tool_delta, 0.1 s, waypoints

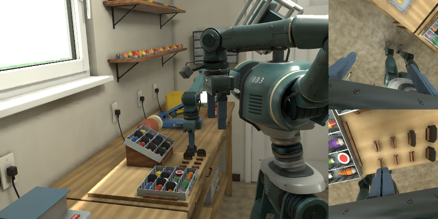R 99 481 1408, 0 100 0, 28 0 96, 1. L 130 227 875, 0 100 0, -8 0 100, 110. Base. Camera 603, -1 22 98, 100 5 0

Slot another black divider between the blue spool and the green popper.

R514408500500500499499 L500500500500500500500
